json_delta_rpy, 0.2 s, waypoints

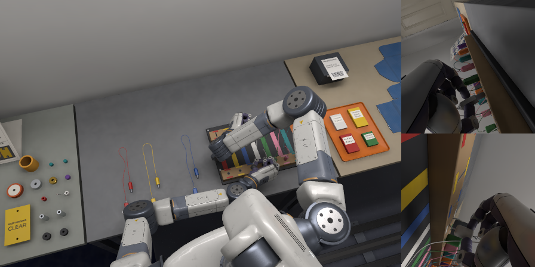R 521 -312 867, -6 -92 -39, 100 -5 -4, 4, tips 18 33 106, 18 60 108, 7 44 67, -10 42 59, -22 41 53. L 373 -297 863, 84 -42 -34, 42 90 -7, 2, tips 17 -34 106, 18 -57 108, 6 -44 66, -10 -42 58, -21 -41 53. Base. Camera 44 86 1936, 43 -16 -89, -34 -94 0

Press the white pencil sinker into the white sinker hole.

{"right": {"position": {"x": 0.1, "y": 0.0, "z": -0.5}, "rotation": {"roll": 0.1, "pitch": 0.0, "yaw": -0.1}, "grip": 0.00, "thumb": {"thumb_x": 0.3, "thumb_y": 2.6, "thumb_z": -1.0}, "index": {"index_x": 0.1, "index_y": -3.5, "index_z": -1.2}, "middle": {"middle_x": 0.0, "middle_y": 0.0, "middle_z": 0.1}, "ring": {"ring_x": -0.1, "ring_y": 0.0, "ring_z": -0.4}, "little": {"little_x": 0.3, "little_y": 0.0, "little_z": -0.5}}, "left": {"position": {"x": -0.2, "y": 0.1, "z": -2.8}, "rotation": {"roll": 0.1, "pitch": 0.1, "yaw": 0.1}, "grip": 0.00, "thumb": {"thumb_x": 0.2, "thumb_y": -2.3, "thumb_z": -1.0}, "index": {"index_x": 0.5, "index_y": 3.6, "index_z": -1.8}, "middle": {"middle_x": 0.0, "middle_y": 0.0, "middle_z": 0.2}, "ring": {"ring_x": -0.1, "ring_y": 0.0, "ring_z": 0.5}, "little": {"little_x": 0.2, "little_y": -0.5, "little_z": -0.3}}, "base": {"forward": 0.0, "left": 0.1, "turn_left": 0.0}}
